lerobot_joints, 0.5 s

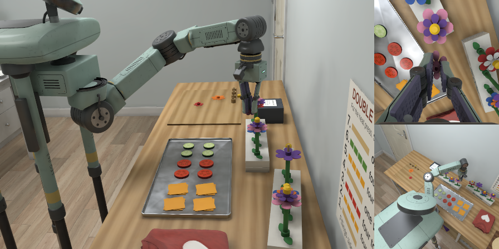R joints -57 116 79 85 65 102 80, 739 82 1040, 0 0 -100, 92 -39 0, 10. Torso joints 616. Base. Camera 854 -1039 1479, -26 88 -40, 97 25 -7
{"j1.pos": -56.6, "j2.pos": 115.8, "j3.pos": 79.2, "j4.pos": 85.1, "j5.pos": 64.5, "j6.pos": 102.0, "j7.pos": 79.6, "grip.pos": 9, "t1.pos": 615.9, "forward.pos": 0.0, "left.pos": 0.0, "turn_left.pos": 0.0}

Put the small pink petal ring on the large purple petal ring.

{"j1.pos": -33.9, "j2.pos": 116.8, "j3.pos": 84.6, "j4.pos": 64.6, "j5.pos": 67.2, "j6.pos": 105.3, "j7.pos": 83.2, "grip.pos": 8, "t1.pos": 615.8, "forward.pos": 0.0, "left.pos": -0.1, "turn_left.pos": 0.0}
